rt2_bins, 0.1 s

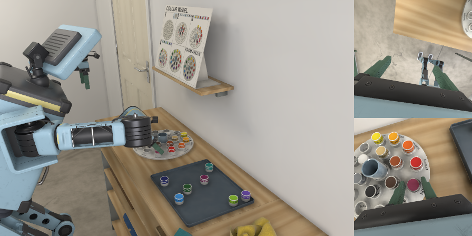R 558 -105 36, 60 -1 -80, 0 -100 1, 42. L 348 346 264, 0 0 -100, 0 -100 0, 110. Base. Camera 100 -1290 717, 39 83 -39, 90 -44 -4

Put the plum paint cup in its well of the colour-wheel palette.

0 128 128 136 129 128 127 158 128 128 128 128 128 128 0 128 128 128
